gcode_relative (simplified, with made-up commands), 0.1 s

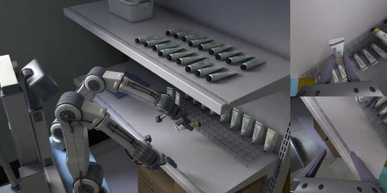R 593 -224 890, 55 25 -80, 77 -52 36, 80. L 805 -81 941, 64 10 -76, 23 92 33, 28. Camera 95 -1056 1862, 37 76 -54, 90 -44 0

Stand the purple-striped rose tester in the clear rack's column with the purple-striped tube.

T2 G91 G1 X0.8 Y5.8 Z4.3 A5.6 B0.4 C-6.0 S25.3
